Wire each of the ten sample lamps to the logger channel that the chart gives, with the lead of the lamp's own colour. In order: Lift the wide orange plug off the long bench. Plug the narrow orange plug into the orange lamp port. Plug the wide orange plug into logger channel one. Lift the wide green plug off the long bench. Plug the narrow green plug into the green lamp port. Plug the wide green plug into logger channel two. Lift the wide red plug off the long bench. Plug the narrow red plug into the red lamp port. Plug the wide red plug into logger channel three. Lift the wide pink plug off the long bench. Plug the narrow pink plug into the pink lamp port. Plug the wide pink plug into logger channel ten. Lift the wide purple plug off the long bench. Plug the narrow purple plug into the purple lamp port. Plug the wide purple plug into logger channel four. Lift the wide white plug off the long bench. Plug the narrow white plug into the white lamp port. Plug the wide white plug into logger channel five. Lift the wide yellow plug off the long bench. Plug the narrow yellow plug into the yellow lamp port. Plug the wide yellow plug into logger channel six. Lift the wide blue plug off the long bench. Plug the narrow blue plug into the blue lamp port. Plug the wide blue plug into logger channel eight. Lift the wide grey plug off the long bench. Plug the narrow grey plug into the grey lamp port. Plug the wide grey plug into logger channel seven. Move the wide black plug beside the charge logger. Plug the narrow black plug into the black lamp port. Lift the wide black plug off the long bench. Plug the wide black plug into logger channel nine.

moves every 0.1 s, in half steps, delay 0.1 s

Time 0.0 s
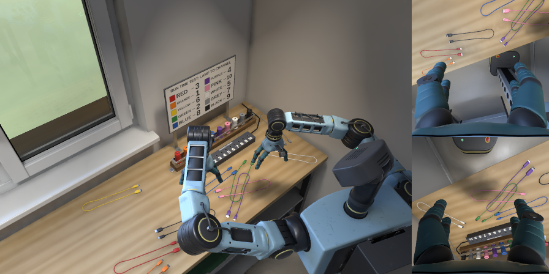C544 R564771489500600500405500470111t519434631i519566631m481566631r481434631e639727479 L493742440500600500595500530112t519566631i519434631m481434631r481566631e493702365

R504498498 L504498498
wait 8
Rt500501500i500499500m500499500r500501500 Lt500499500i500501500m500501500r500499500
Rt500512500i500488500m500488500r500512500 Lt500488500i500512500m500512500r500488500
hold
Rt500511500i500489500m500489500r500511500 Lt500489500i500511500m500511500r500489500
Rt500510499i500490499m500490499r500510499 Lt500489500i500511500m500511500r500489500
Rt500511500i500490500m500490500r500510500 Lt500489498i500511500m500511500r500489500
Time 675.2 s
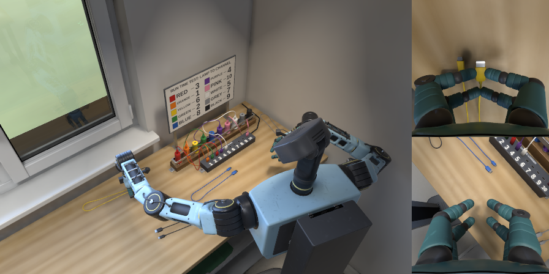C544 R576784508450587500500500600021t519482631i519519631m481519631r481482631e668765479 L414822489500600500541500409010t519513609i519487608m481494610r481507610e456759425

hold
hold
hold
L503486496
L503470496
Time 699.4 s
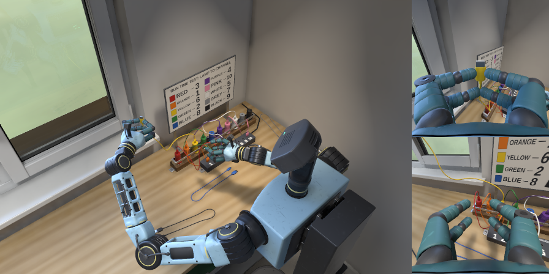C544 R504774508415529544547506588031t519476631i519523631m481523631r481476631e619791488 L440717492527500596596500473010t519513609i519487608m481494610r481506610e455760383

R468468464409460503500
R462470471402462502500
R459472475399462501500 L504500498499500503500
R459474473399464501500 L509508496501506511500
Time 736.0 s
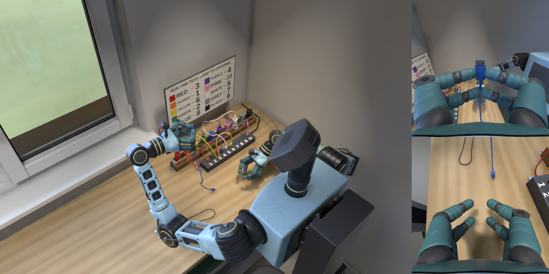C544 R541807499439571465451500587021t519481631i519519631m481518631r481482631e645779489 L489710470587500549549500413011t519513608i519487608m481494609r481507609e469772408

hold
R493500494503500501500
R480500490506500499500
R458500482512500497500
R440502475516502492500
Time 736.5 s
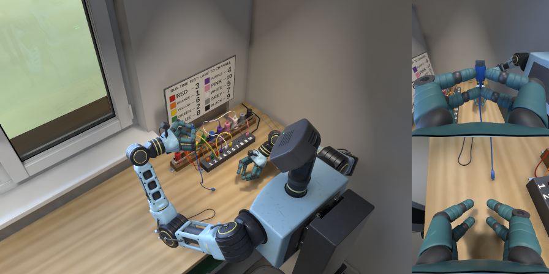C544 R539808498439572467451499587021t519481631i519519631m481518631r481482631e644780489 L489710470587500549549500413011t519513608i519487608m481494609r481507609e469772408

R425502472520504491500
R414502468522504490500
R411502467523504492500
R410502465523504492500
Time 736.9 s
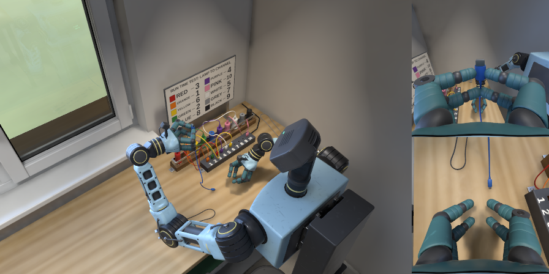C544 R528809494442578475452493588021t519481631i519519631m481518631r481482631e634784492 L489710470587500549549500413011t519513608i519487608m481494609r481507609e469772408

R410502465523504492500
R410502465523504492500
R411506467523504492500
R417510469521502492500
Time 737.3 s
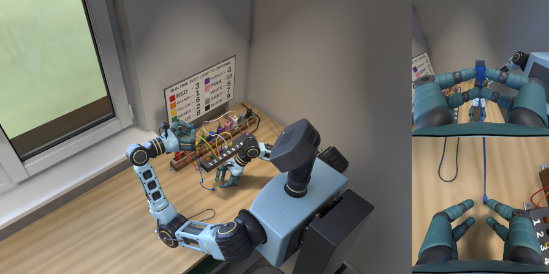C544 R513810490446583485453485587021t519481631i519519631m481518631r481482631e618788493 L489710470587500549549500413011t519513608i519487608m481494609r481507609e469772408

R431518475517502494500
R447524481512502497500
R464528488
R477528493
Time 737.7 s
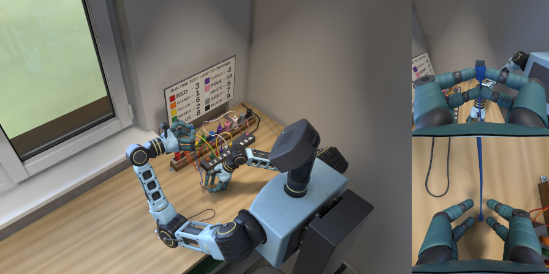C544 R502813486449586493453479586021t519481631i519519631m481518631r481482631e604789492 L489710470587500549549500413011t519513608i519487608m481494609r481507609e469772408

R487524495
R492516497
hold
hold
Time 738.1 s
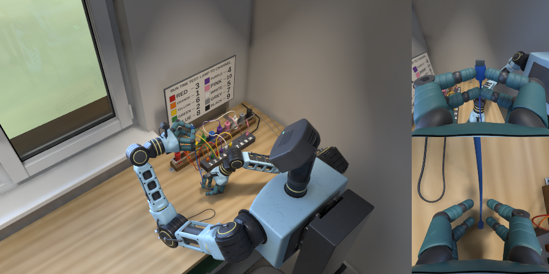C544 R499816486449586494454479586021t519481631i519519631m481518631r481482631e601790491 L489710470587500549549500413011t519513608i519487608m481494609r481507609e469772408

hold
R502500499
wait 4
R503498501
hold
hold
hold
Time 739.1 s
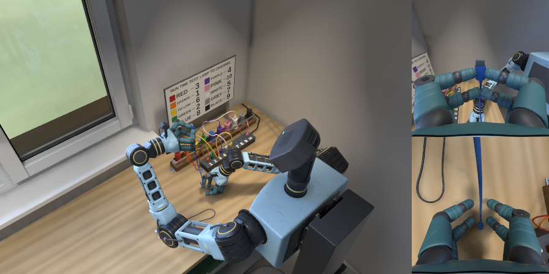C544 R499816486449586494454479586021t519481631i519519631m481518631r481482631e601790491 L489710470587500549549500413011t519513608i519487608m481494609r481507609e469772408

R503498501496494495500
R501498502489488492500
R501498502483484488500
R501498502483482488500
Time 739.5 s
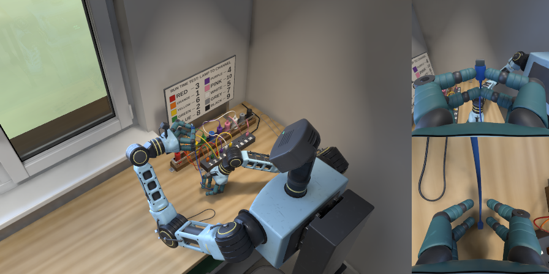C544 R499816486451587490450482585021t519481631i519519631m481518631r481482631e600789491 L489710469587500549549500413011t519513608i519487608m481494609r481507609e469772408

R500498500487486491500
hold
hold
Rt500506500i500495500m500496500r500504500
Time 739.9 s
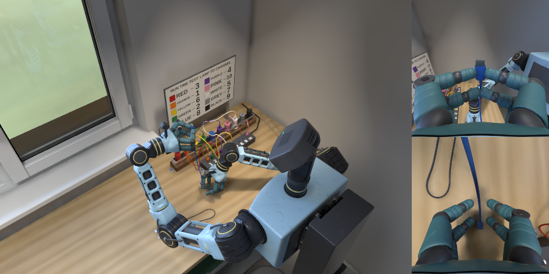C544 R499816486457588480444491582021t519481631i519519631m481518631r481482631e597788493 L489710470587500549549500413011t519513608i519487608m481494609r481507609e469772408

hold
Rt500506500i500495500m500496500r500504500
Rt500506500i500495500m500496500r500504500
Rt500506500i500495500m500496500r500504500
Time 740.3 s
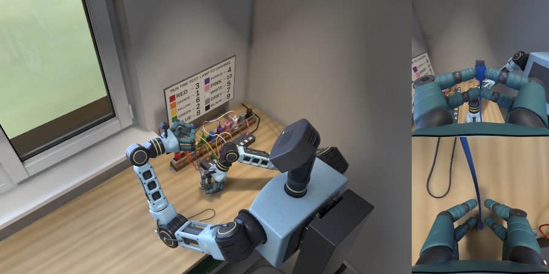C544 R499816486457588480444491582010t519487631i519514631m481515631r481485631e597788493 L489710470587500549549500413011t519513608i519487608m481494609r481507609e469772408

Rt500506500i500495500m500496500r500504500
Rt500506500i500495500m500496500r500504500
Ri500495500m500496500r500504500
Ri500495500m500496500r500504500
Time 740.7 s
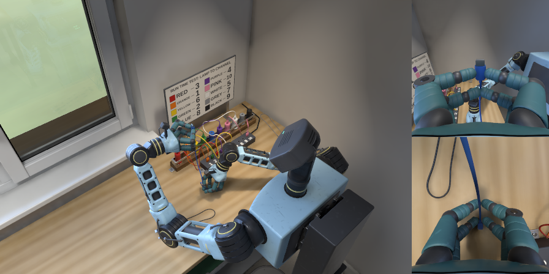C544 R499816486457588480444491582000t519494632i519509631m481510631r481490631e597788493 L489710470587500549549500413011t519513608i519487608m481494609r481507609e469772408

Rm500496500r500504500
Rt500504498i500496498m500497499r500503499
Rt500508496i500490495m500492496r500508496
Rt500512494i500485492m500486493r500514493
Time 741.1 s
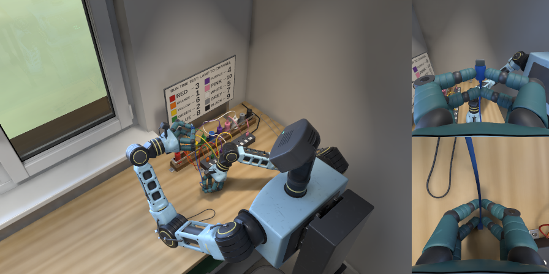C544 R499816486457588480444491582000t519495632i519508632m481509631r481491631e597788493 L489710470587500549549500413011t519513608i519487608m481494609r481507609e469772408

Rt500513494i500482491m500483492r500516492
Rm500484492r500516492
hold
Rt500506496i500488494m500489495r500511495
Rt500496499i500499498m500499499r500501499
Rt500490500i500506500m500505500r500495500
Rt500490500i500507500m500507500r500494500
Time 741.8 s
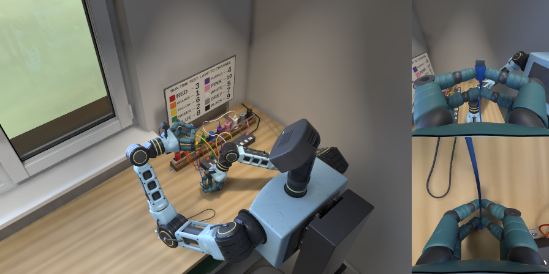C544 R499816486457588480444491582000t519495631i519507631m481509631r481491631e597788493 L489710470587500549549500413011t519513608i519487608m481494609r481507609e469772408

Rm500507500r500493500
Ri500504500m500504500r500496500
Rm500501500r500499500
hold
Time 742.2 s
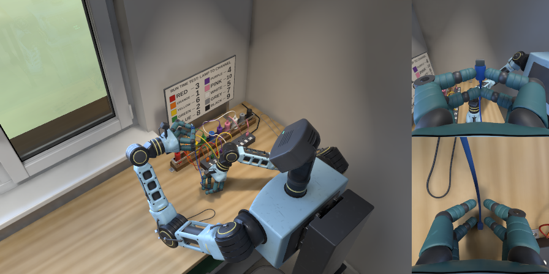C544 R499816486457588480444491582011t519486631i519513631m481515631r481485631e597788493 L489710470587500549549500413011t519513608i519487608m481494609r481507609e469772408

hold
Rt500505500i500495500m500496500r500504500
Rr500504500
Rm500496500r500504500
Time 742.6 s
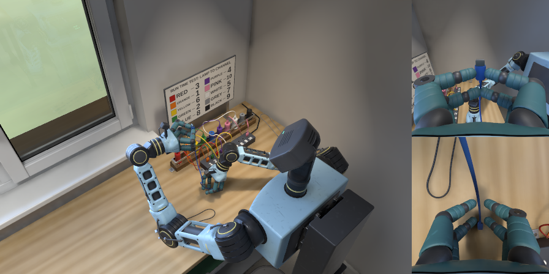C544 R499816486457588480444491582009t519487631i519513631m481514631r481487631e597788493 L489710470587500549549500413011t519513608i519487608m481494609r481507609e469772408

Rt500505500i500495500m500496500r500504500
Rt500505500i500495500m500496500r500504500
Ri500495500m500496500r500504500
Rt500504500m500498500r500502500
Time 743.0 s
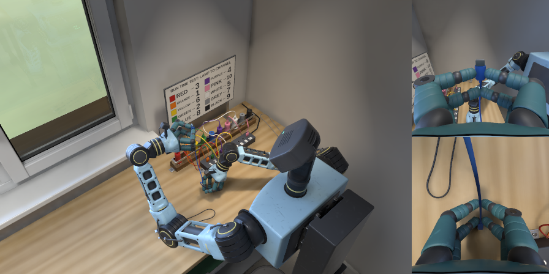C544 R499816486457588480444491582000t519493631i519507631m481510631r481491631e597788493 L489710470587500549549500413011t519513608i519487608m481494609r481507609e469772408

Rt500503499i500494498m500494498r500506498
Rt500508497i500488495m500488495r500512495
Rt500511494i500482491m500482492r500518492
Rt500511494r500517491
